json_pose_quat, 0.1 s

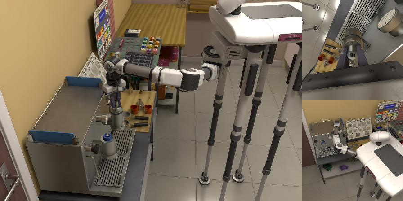R 785 117 331, 0 0 -100, 86 51 0, 23. Base. Camera 782 1364 1211, -12 -81 -57, -99 15 0
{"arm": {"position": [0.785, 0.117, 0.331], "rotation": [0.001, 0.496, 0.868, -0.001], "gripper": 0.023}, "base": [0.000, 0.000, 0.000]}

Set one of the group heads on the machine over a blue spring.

{"arm": {"position": [0.784, 0.117, 0.325], "gripper": 0.000}}
